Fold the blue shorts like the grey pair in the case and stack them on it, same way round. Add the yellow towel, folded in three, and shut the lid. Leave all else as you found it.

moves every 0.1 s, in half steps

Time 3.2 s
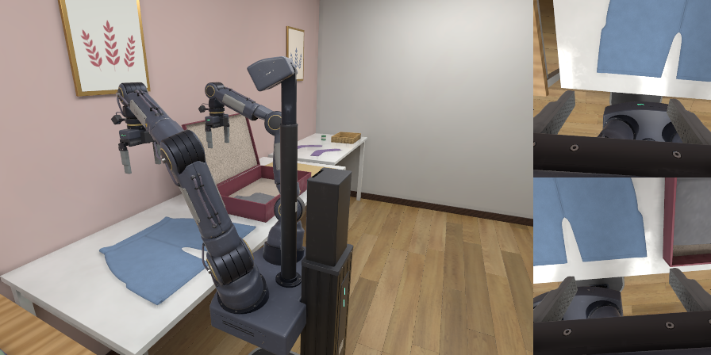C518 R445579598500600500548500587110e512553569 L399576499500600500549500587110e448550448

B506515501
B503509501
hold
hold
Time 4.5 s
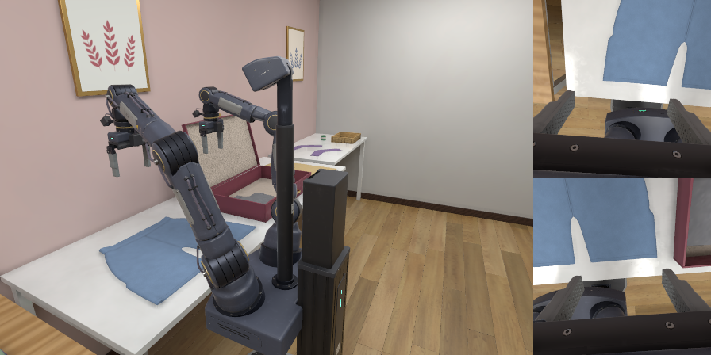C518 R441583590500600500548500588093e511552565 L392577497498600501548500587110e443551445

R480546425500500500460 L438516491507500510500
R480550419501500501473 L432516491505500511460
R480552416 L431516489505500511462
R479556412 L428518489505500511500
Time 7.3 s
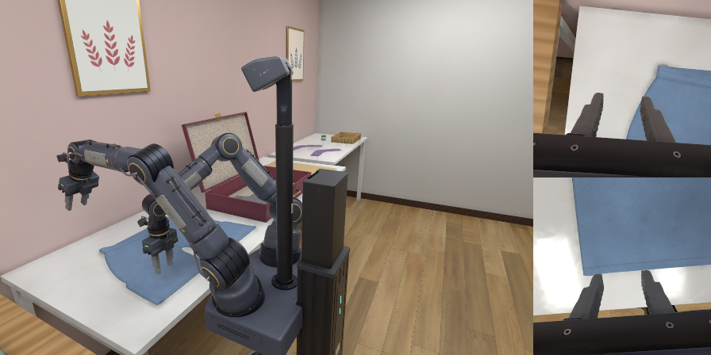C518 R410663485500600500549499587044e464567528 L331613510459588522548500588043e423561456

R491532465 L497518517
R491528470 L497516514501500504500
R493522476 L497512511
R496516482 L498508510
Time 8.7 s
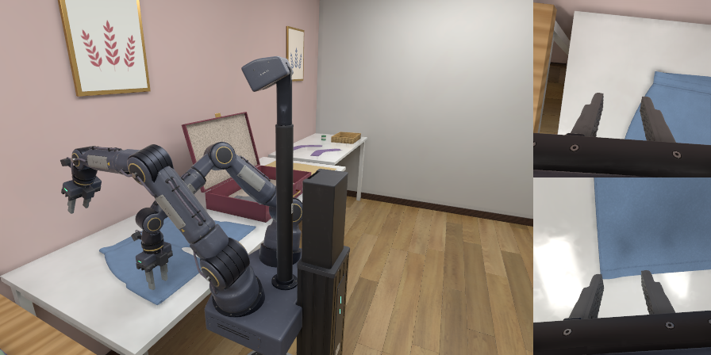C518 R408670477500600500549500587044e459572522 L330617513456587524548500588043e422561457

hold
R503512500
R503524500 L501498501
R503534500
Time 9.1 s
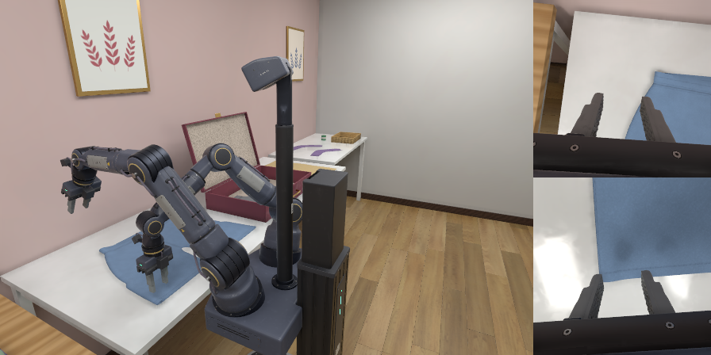C518 R408674477500600500549500587044e458573521 L330617513456587524548500588043e422561457

R503536500
R501534501
R501530501
R504522501
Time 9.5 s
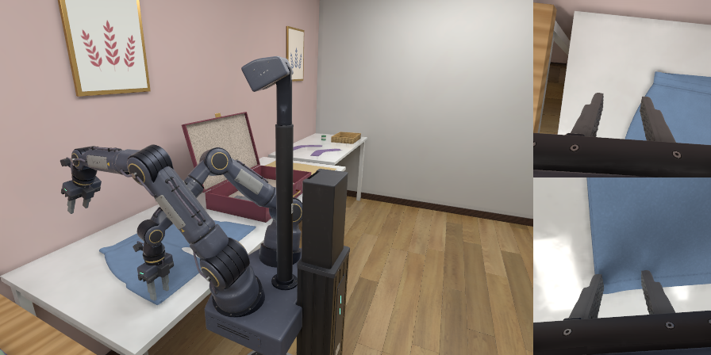C518 R408681477500600500549500587044e456577519 L330617513456587524548500588043e422562457

R503514500
R503510500
R503510500
R503508500
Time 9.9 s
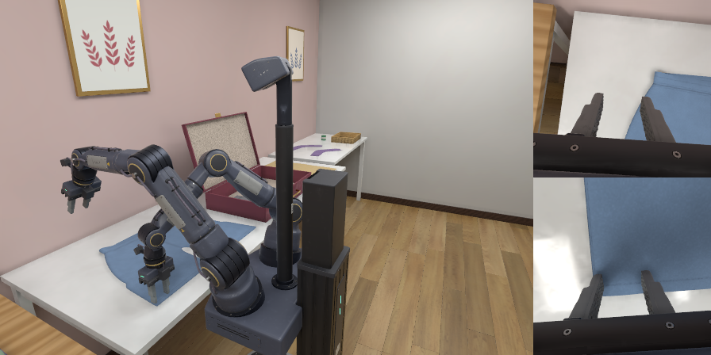C518 R408684477500600500549500587044e455578519 L330617513456587524548500588043e422562457

R501504501
hold
L503498500
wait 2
R506504506500500500490
R508504511500500500490
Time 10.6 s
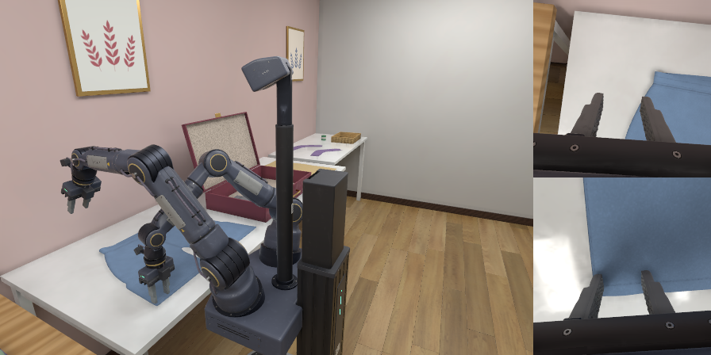C518 R408684477500600500549500587044e455578519 L330617513456587524548500588043e422562457

R508502511500500500490
hold
R504504501500500500492
R503504500
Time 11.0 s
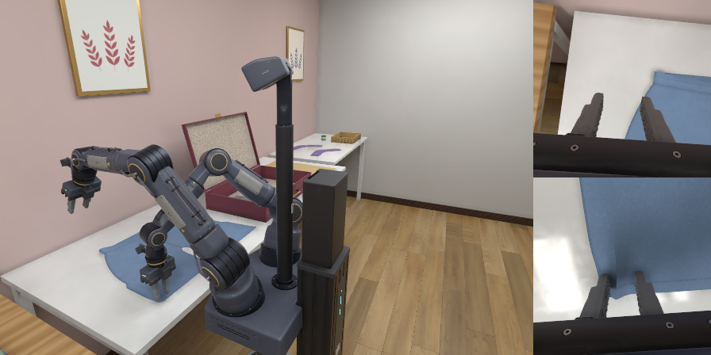C518 R408684478500600500549500587029e455577520 L330617513456587524548500588043e422562457

hold
hold
R506504506500500500490
R508504511500500500490
R508504511500500500495
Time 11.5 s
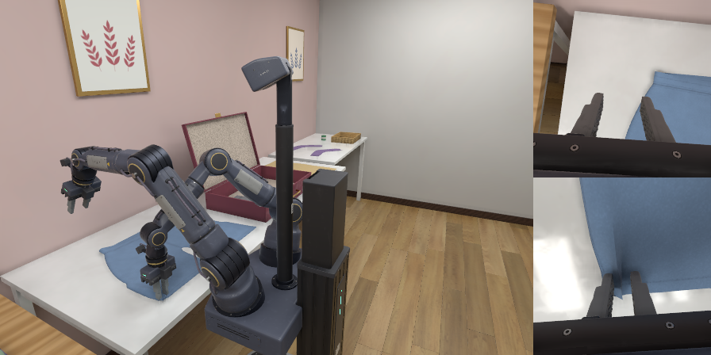C518 R409684479500600500549500587019e455577520 L330617513456587524548500588043e422562457

hold
hold
hold
hold
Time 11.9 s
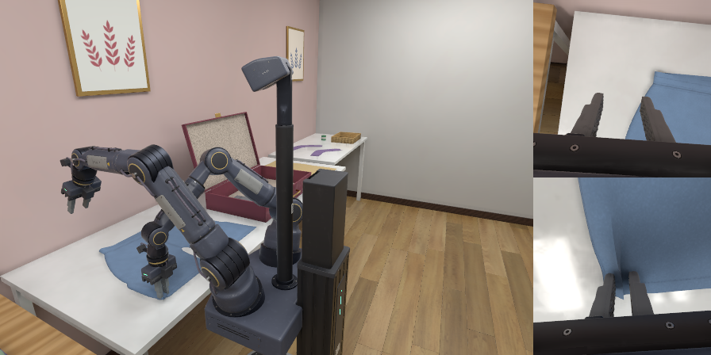C518 R409684480500600500549500587016e455576521 L330617513456587524548500588043e422562457

hold
hold
R504504504500500500492
R507504507500500500492
R508504509
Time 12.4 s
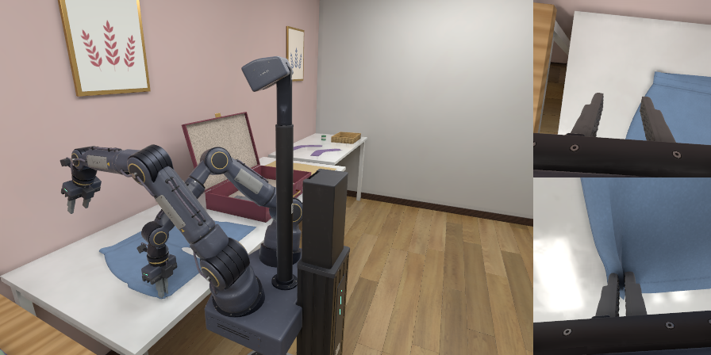C518 R409684480500600500549500587006e455576521 L330617513456587524548500588043e422562457

R508504509
R507504507
hold
hold
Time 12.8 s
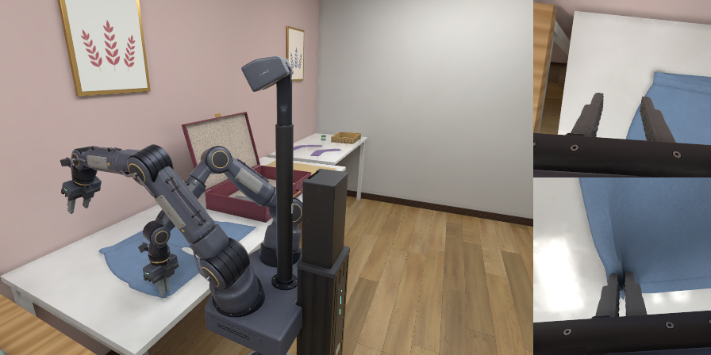C518 R410684481500600500549500587006e456576521 L330617513456587524548500588043e422562457

hold
R504490510500500500500 L500510508
R503478517499500501500 L498524518501500504500
R500466520497500503495 L497534525
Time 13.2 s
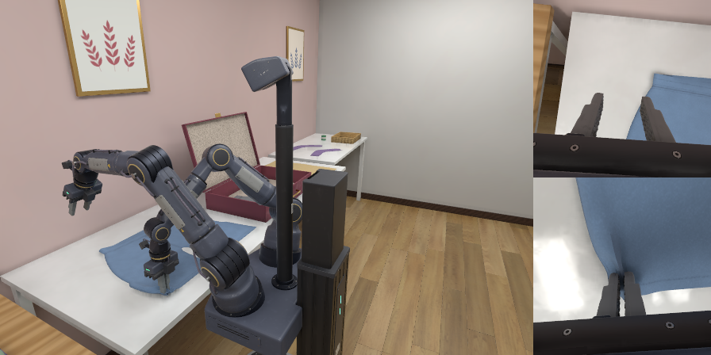C518 R410681483499600499549501587005e457574523 L329620516455586525548500587043e422562458

R501458518496500501500e514480534 L497538528503500506500
R501458521494500503500e515480538 L495542530
R501464527494500503500 L494542531504500504500
R502468534494500503500 L494542534
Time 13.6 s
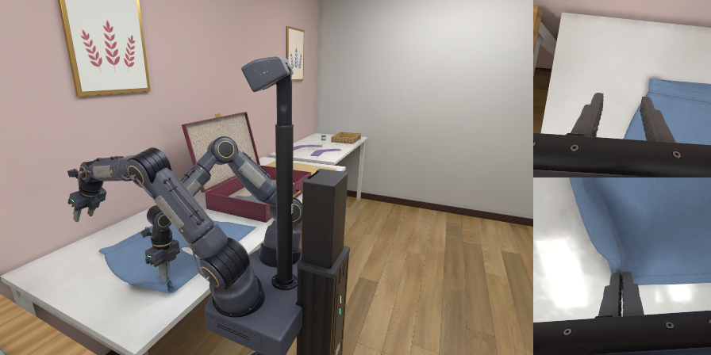C518 R410673488497600495548506587002e461569531 L328630522453584527548499588043e419565462

R502472540494500503500 L495542535501500504500
R505476548493500504500 L497542542501500504500
R506476558491500506500 L498546547501500504500
R508476565491500506500 L496546548501500504500
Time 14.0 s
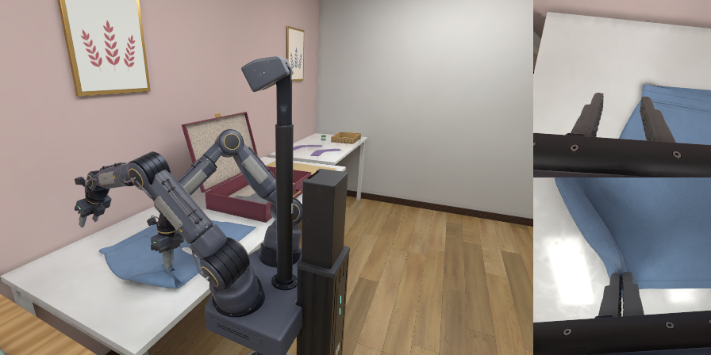C518 R410668498495599490548511587002e466565541 L326638530451583527548500588043e416569469

R508476568491500506500 L498548549501500504500
R506480567491500506500 L498546549503500503500
R506482564491500506500 L498544549503500503500
R506484558493500504500 L498546547501500504500
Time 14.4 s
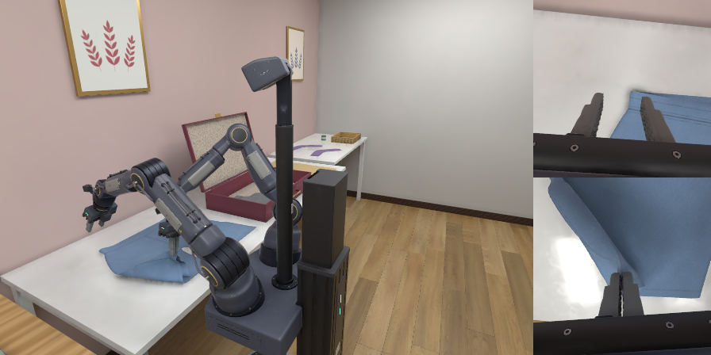C518 R411664514490598483548520586002e473562553 L325650542449581528548500588043e413576478

R506486552493500504500 L499544542501500504500
R504488538494500503500 L501542535
R505492526496500501500 L501538530501500501500
R504496513497500503500 L502538525
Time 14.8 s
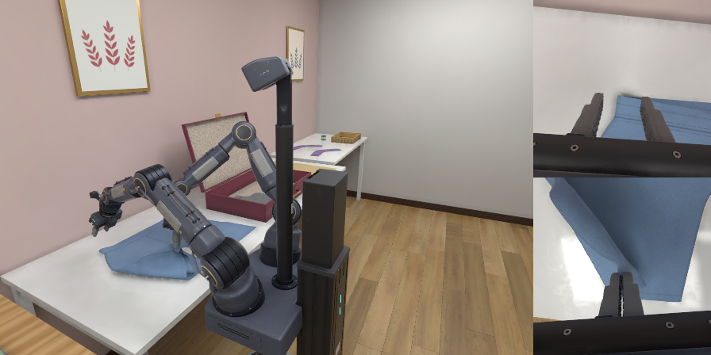C518 R412662521489597479547524585002e478561560 L324660550448580529548500588043e412582485

R501496507 L503536523503500503500
R501496504499500501500 L503536520
L504536518
R503498503 L505534517
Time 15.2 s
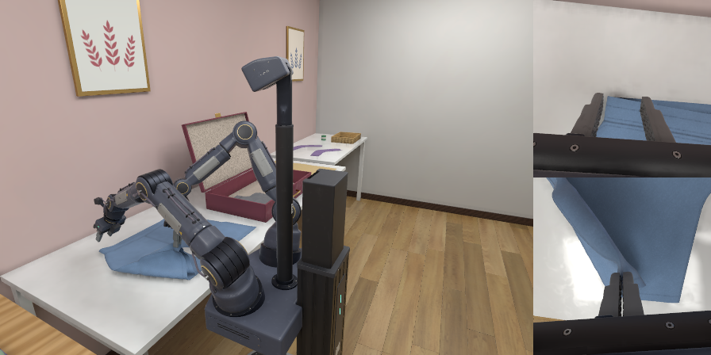C518 R412661522488597478547525585002e479561562 L325667554447580529548500588043e411588490

R503498503499500501500 L504530516500500503500
R501498501 L503524511
L501516507
L501508501
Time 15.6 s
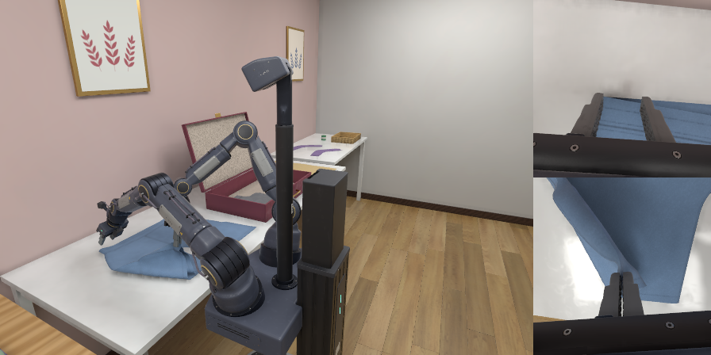C518 R412661523487597478547526584002e479561562 L325673557446579529548500588043e410592493

hold
R503498500 L503498500
hold
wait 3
L500512500
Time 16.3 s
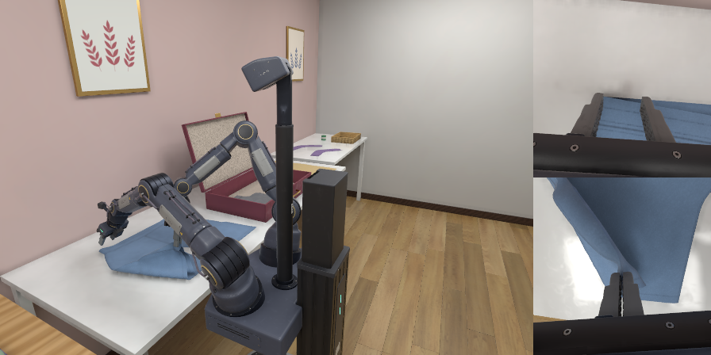C518 R412661523487597478547526585002e479561562 L325673557446579529548500588043e411592494

L499524499
L499532499
L500528500
L501522501
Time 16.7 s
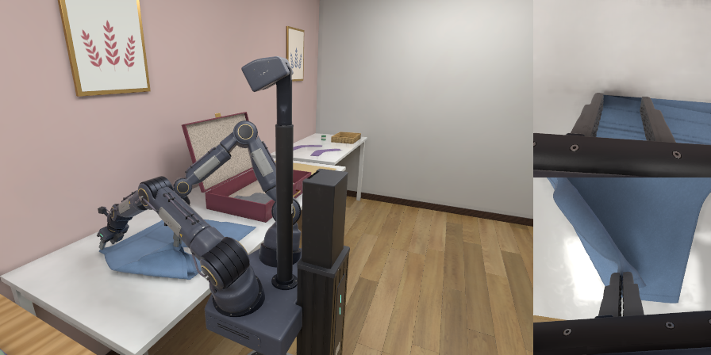C518 R412661523487597478547526585002e479561562 L324679557446579529548500588043e409596495

L501516499
L501510499
L503510497
L501506499
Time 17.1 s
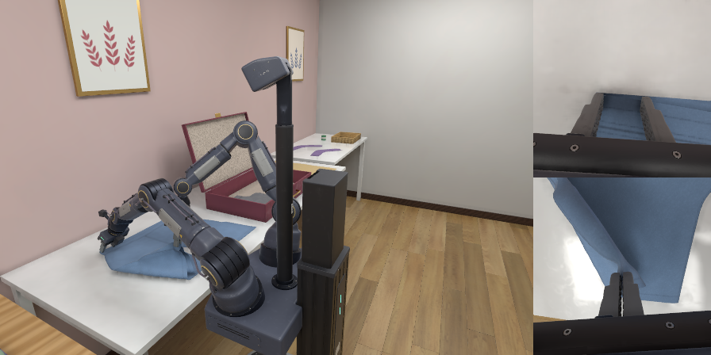C518 R412661523487597478547526585002e479561562 L324682557446579529548500588043e409597496

L501506499
hold
hold
L507504504500500500490
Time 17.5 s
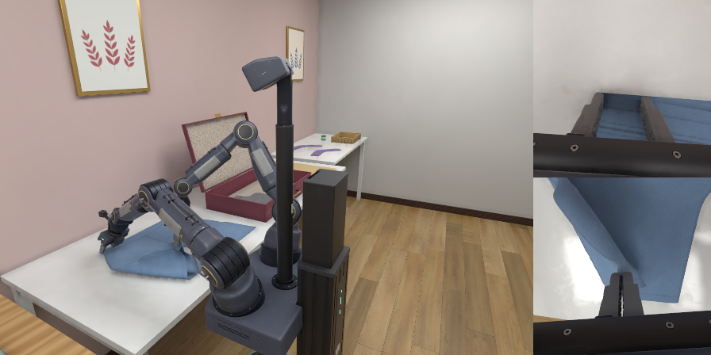C518 R412661523487597478547526585002e479561562 L324682557446579530548500588043e409597496

L508504509500500500490
L508504509500500500490
hold
hold
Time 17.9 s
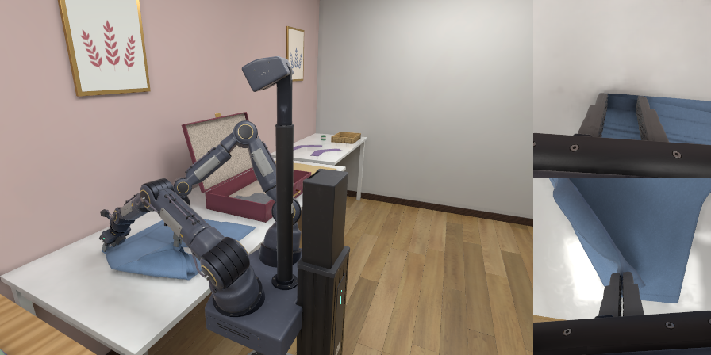C518 R412661523487597478547526585002e479561562 L325682558445578530548500588034e410597497

L503504497500500497495
hold
hold
hold
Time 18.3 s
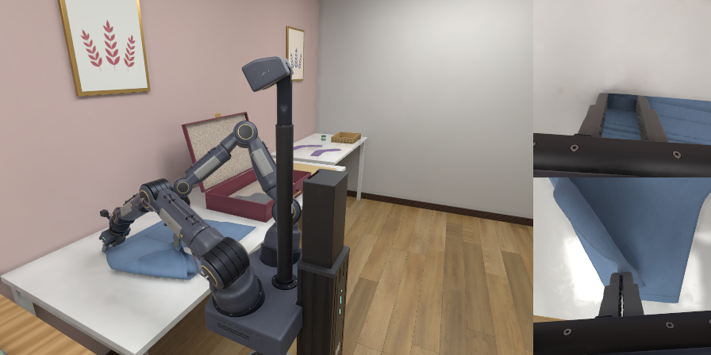C518 R412661523487597478547526585002e479561562 L325682558446579530548499588031e409598496

L506504503499500499490
L508504509499500499490
L508504509500502500490
hold
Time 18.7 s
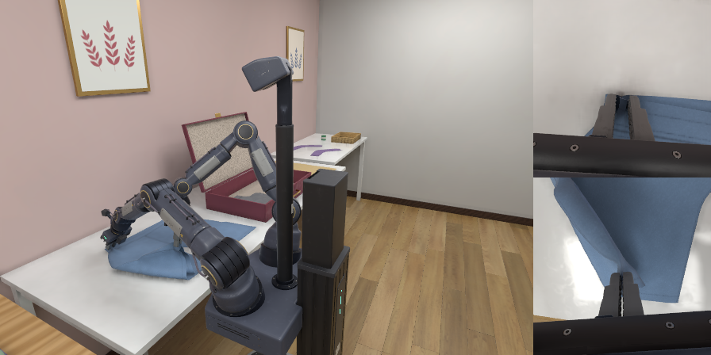C518 R412661523487597478547526585002e479561562 L326682560446578530549500587014e410598497

hold
L504504501499500499493
L506504506499500499493
L506504506
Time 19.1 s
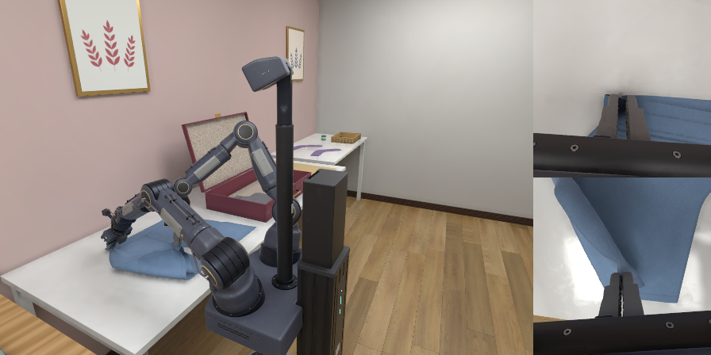C518 R412661523487597478547526585002e479561562 L326682560446579530549500587008e410598497

L507504507
hold
hold
hold
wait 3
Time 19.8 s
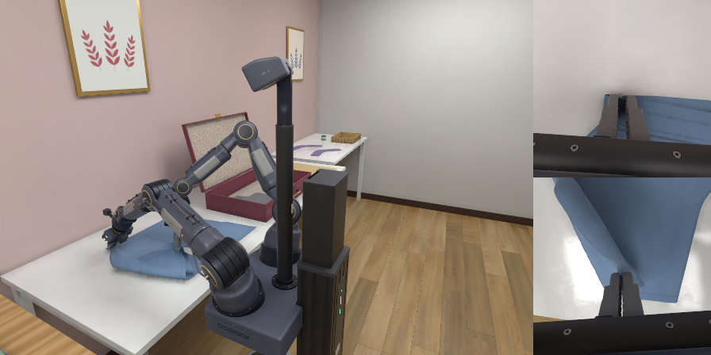C518 R412661523487597478547526585002e479561562 L327682561446579530549500587008e410598498

R509488497499500501500 L504494501500500500500
R516476496496500501500 L506482503501500501500
R521468496496500501500 L507468504
R526464495496500501500 L506460506503500503500
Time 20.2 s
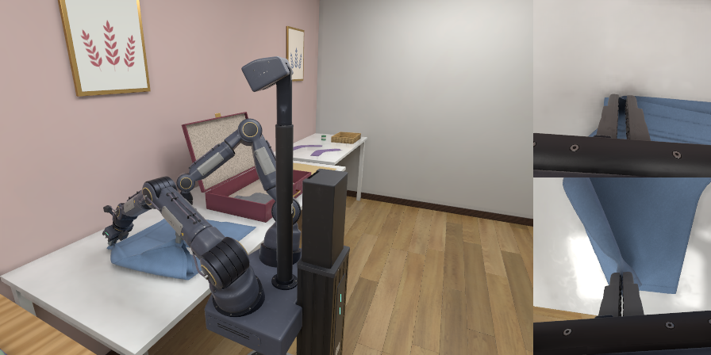C518 R415656522486596475547528584002e484559563 L328678562445578531549500587008e411596498

R526462495496500504500 L507460507501500504500
R527464496 L506462509501500504500
R527466496496500501500 L507464510
R525468498 L507470510501498501500
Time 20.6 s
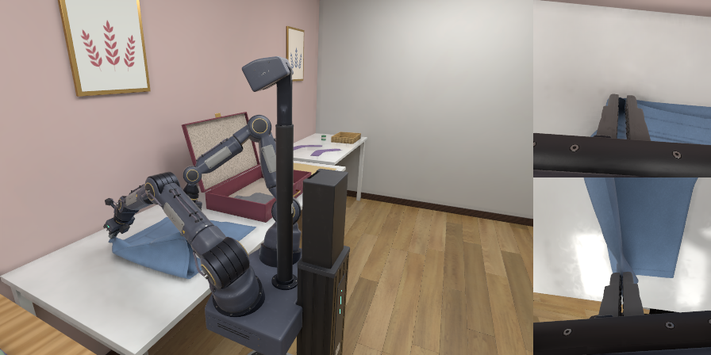C518 R421649522485595473546531583002e492556564 L329671564444577531549500587008e414592498

R527466499496500501500 L508470514503498503500
R528468500 L511470517501500504500
R527470499499500501500 L513472516
R524472499499500501500 L511474514501500501500
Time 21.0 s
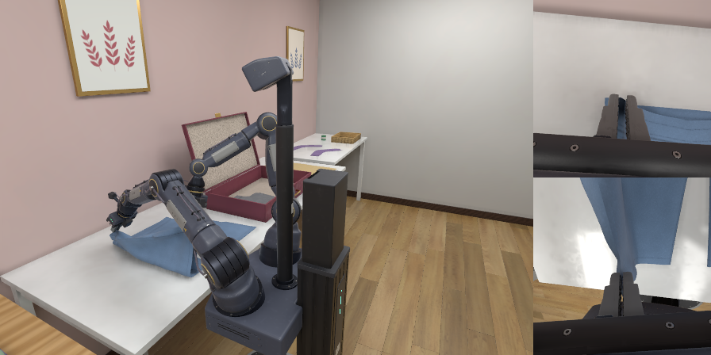C518 R425643522484594471546533582002e501553565 L330665567442575532548500588008e417590499

R520478500 L508480511
R517484500 L507484510501500501500
hold
R504496499
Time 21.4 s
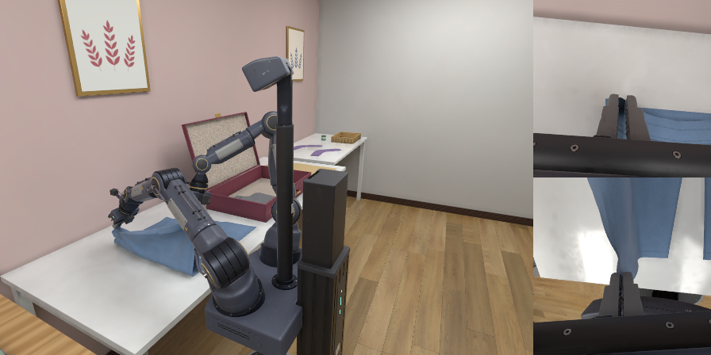C518 R429639522484594471546534582002e506553564 L332662570442575532548500588008e418589500

hold
R501498499499500501500 L501498499
hold
hold
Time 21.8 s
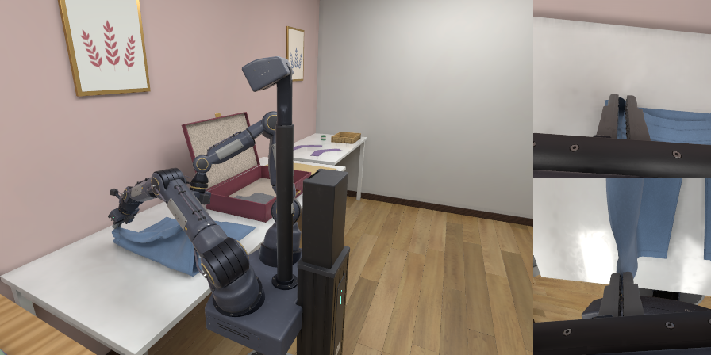C518 R429639522483594470546534582002e506552565 L332662570442575532548500588008e418589500

hold
hold
R500498497 L500498497
R500500494
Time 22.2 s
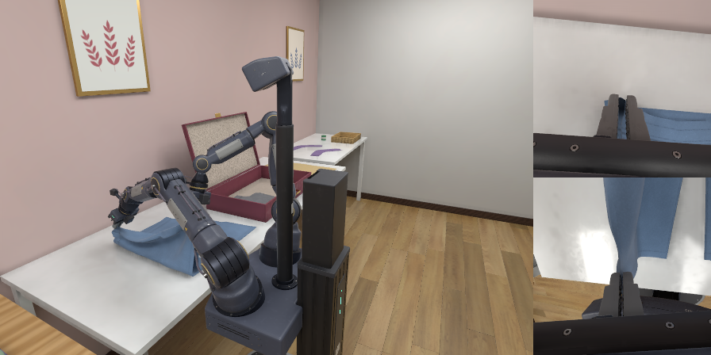C518 R429639522483594470546534582002e506553565 L332662570442575532548500588008e418589500

L500500497
hold
R501498499
hold
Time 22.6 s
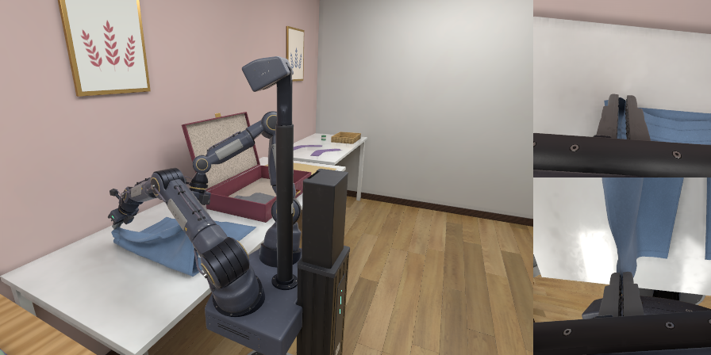C518 R428639522483594470546534582002e506553564 L331663569442575532548500588008e418589500

hold
hold
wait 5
B500497500
B500487500
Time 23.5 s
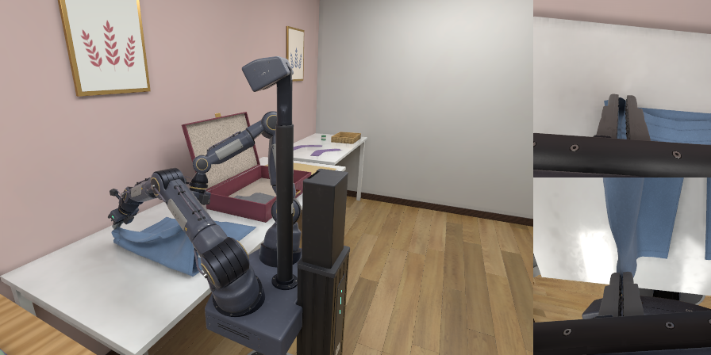C518 R428639522483594470546534582002e506553565 L331663569442575532548500588008e418589500

B500473500
B500459500
B500449499
B500442499
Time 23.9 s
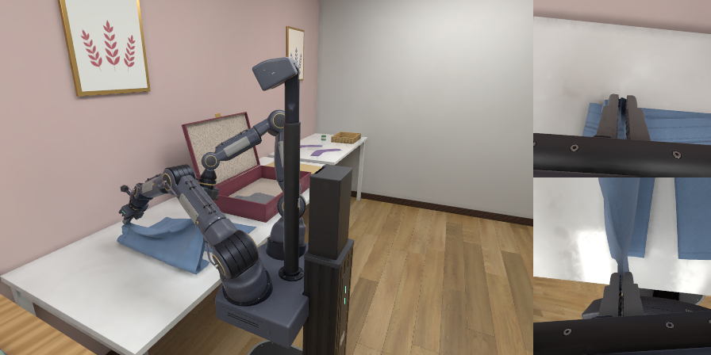C518 R436639536483594470546534582002e514553579 L339663584442575533549500587008e426589514

B500440500
B500441500
B499446499
B499452499
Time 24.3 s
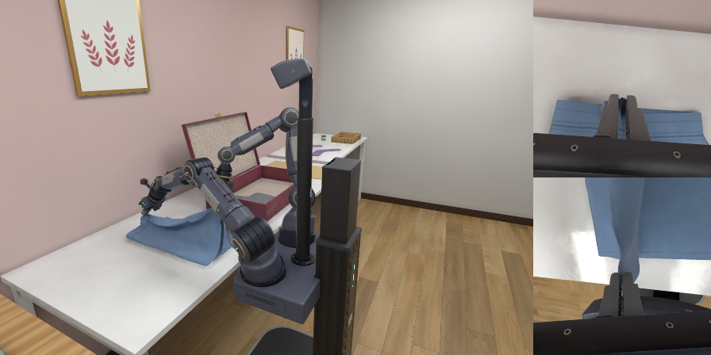C518 R449639558483594470546534582002e526553601 L352663606442575532549500587008e438589536

B500463500
B500477500
B500490500
hold
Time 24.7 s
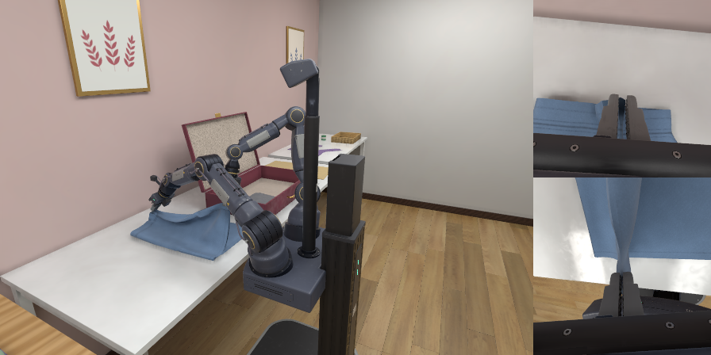C518 R454639568483594470546535582002e531553610 L357663616442575532549500587008e444589546

hold
hold
hold
hold
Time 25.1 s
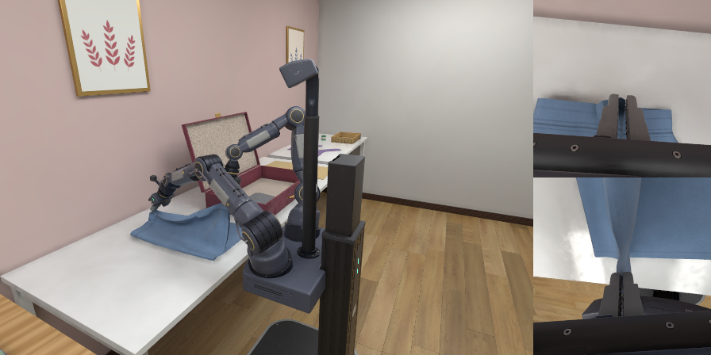C518 R454639568483594470546534582002e531553610 L357663616442575532549500587008e444589546

hold
hold
hold
hold
